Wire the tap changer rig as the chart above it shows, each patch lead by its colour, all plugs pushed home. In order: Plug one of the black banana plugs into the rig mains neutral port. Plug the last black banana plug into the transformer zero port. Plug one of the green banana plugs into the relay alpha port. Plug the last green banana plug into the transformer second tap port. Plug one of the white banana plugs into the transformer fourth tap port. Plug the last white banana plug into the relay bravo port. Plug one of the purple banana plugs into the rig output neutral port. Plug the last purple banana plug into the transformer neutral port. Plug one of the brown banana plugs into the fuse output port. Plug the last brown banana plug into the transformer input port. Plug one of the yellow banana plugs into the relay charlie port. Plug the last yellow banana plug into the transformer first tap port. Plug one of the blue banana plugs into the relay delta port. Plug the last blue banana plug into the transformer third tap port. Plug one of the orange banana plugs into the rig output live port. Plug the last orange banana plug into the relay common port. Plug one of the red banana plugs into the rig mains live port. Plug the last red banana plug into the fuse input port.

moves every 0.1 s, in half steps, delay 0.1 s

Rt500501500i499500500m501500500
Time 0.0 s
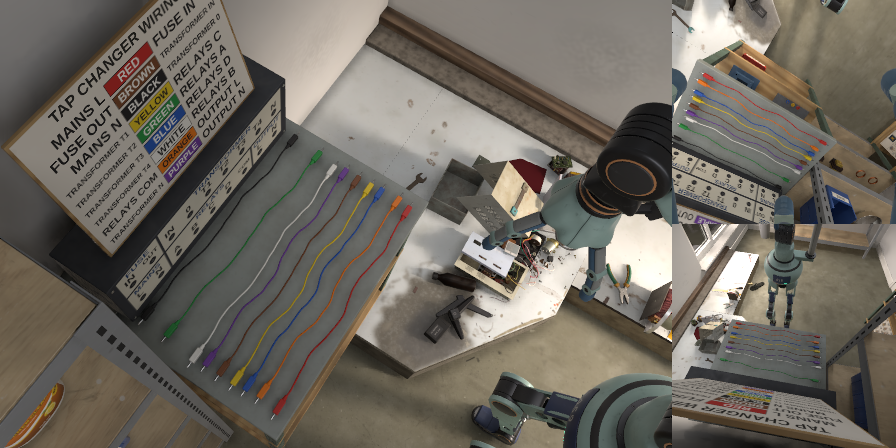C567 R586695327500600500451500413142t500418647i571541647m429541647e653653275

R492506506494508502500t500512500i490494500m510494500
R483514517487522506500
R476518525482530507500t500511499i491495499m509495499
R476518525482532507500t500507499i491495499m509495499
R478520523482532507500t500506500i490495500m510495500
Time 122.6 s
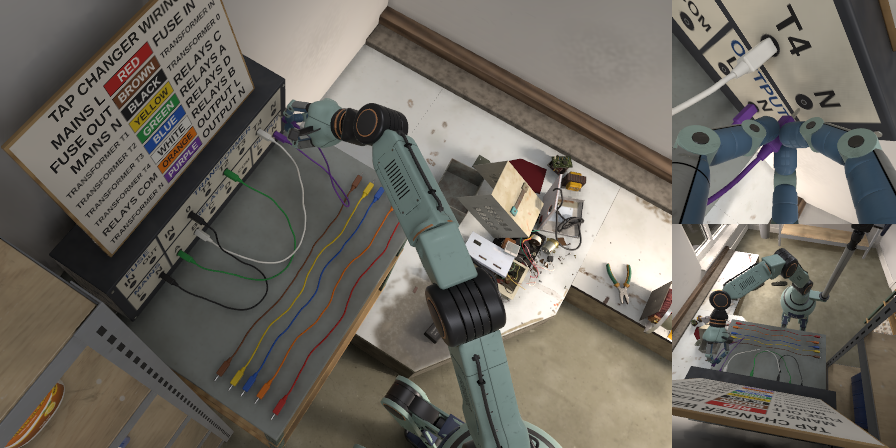C567 R497778423437565543522462590005t500487645i505503642m489508646e566734314

R494502508497498495500t500507497i499500500m507491495
R492502507
R492500504t499508496m507489494
R492500504i499500499m507491494
R491500505t500507496i500500499m506491495
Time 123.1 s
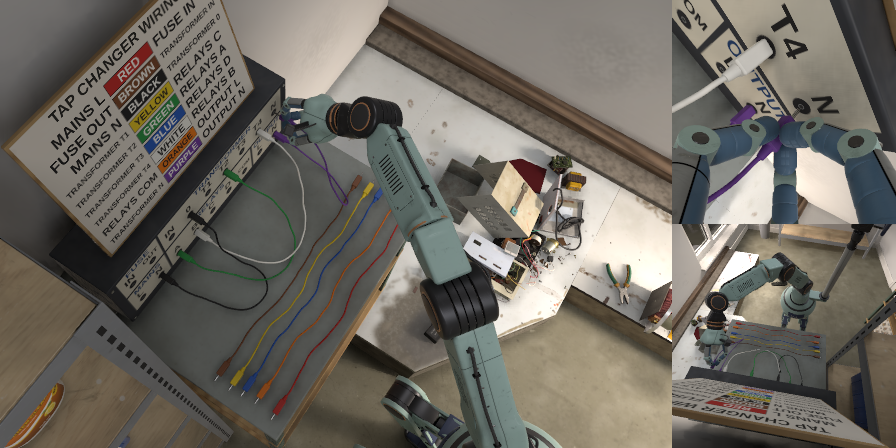C567 R495778425439568541520463591005t500487645i505503642m489507646e565738318

R492500507
R495500503t499508496i500500501m508490494
Rt499510495i496498498m510489493
Rt499511494i494497496m512487491
Rt499513493i493496495m513486490
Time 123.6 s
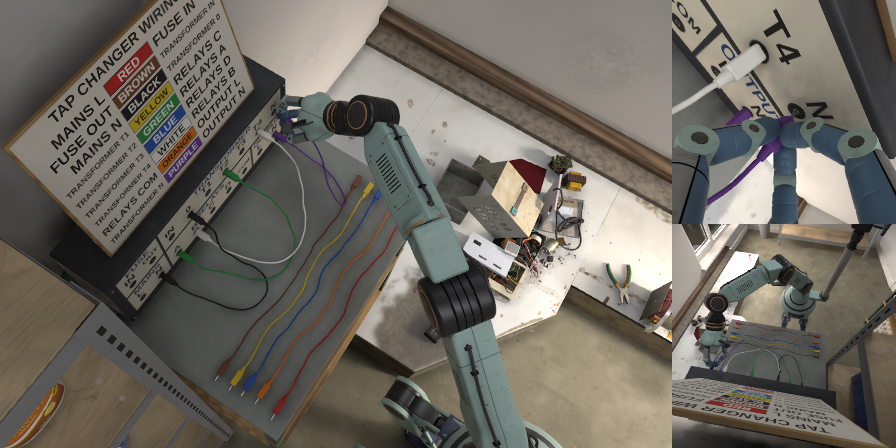C567 R494778426439568541520463591004t500488645i504502641m489507645e565739319

Rt499516492i490494493m517484487
R497502500502502501500t499519489i487492490m521482483
R497504500500504503500t499519488i487492490m521482482
R493504502
R491504505t499519489i489493492m521482483
R488506509
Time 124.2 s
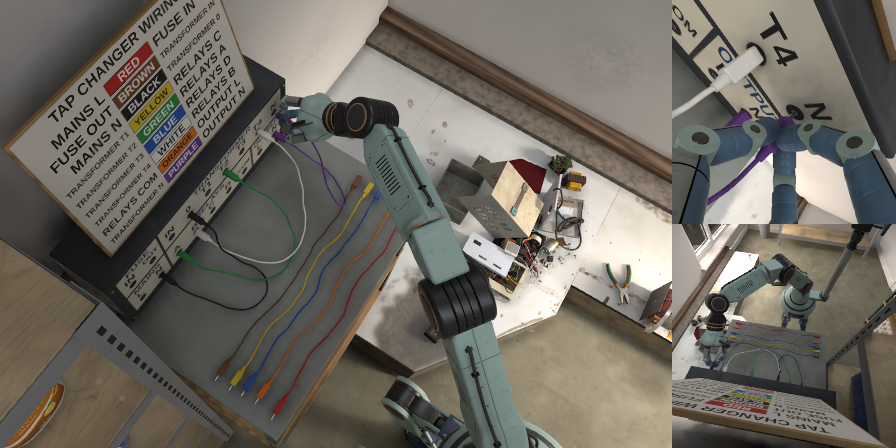C567 R494778426438567542522463590002t500488644i502501640m489507645e564739318

R485506509t499519488m521482482
R484506510
R483508512
R485508509
hold
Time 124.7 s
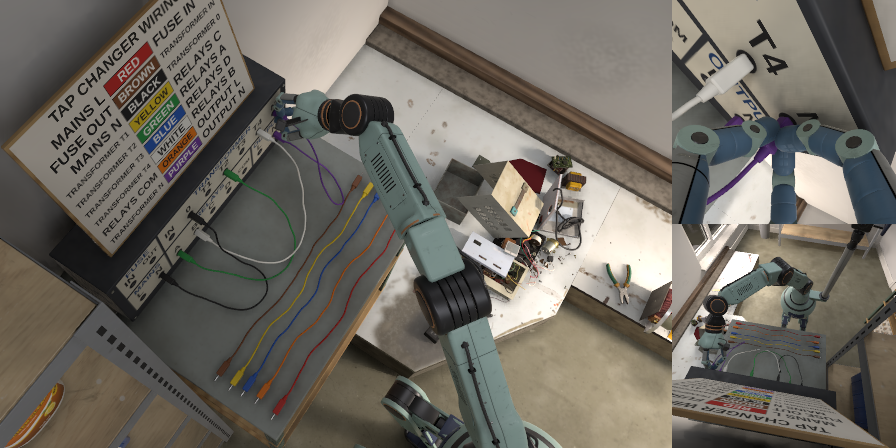C567 R492778427439567542522463590002t500488644i502501639m489506645e563742321

hold
R496504502t499511495i495496497m513490492
R501500498t500501500i499500500m501499500
R502500497t500498500i501501500m498501500
R505498497t500500499i500500499m500499499
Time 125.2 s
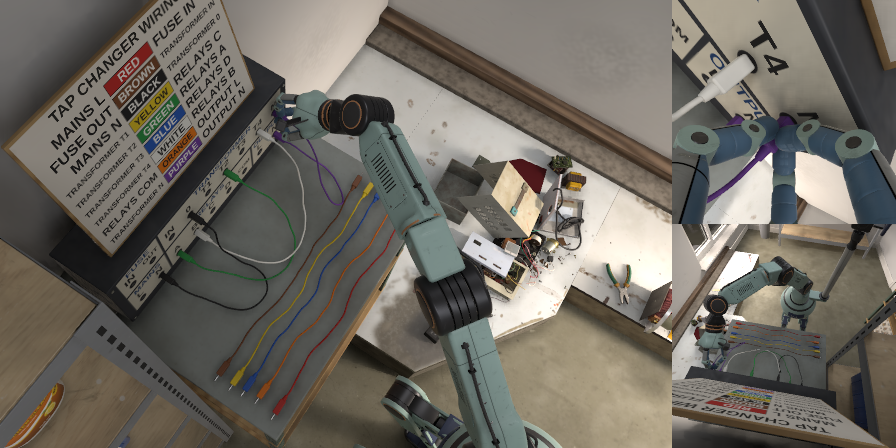C567 R492778427439567542522463590003t500487645i502501639m488507646e564741320

R509496495t500499499i502501500m499500499
R515492491t500500499i501500500m500499499
R522484484t500498500i503501501m498500500
R529474479501496498500t500498500m498500500
R537466476501486498500t500497501i508505503m497501500
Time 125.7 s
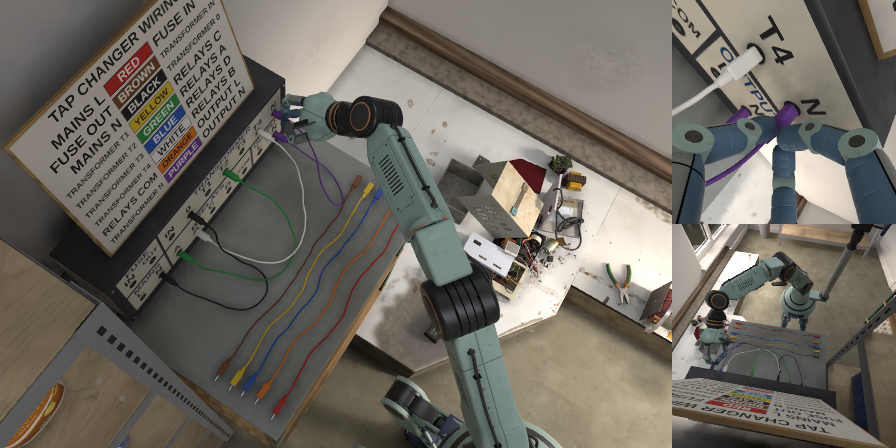C567 R496775424438567542521462590007t500485644i504502639m486508645e565737317

R539464470500474497500t500497501i510506505m497502501
R521474450498466499500i510506505
R499492430498464499500t500498501i508505504
R484504414500464497500t500498501m499501501
R476510405500464497500i503502502
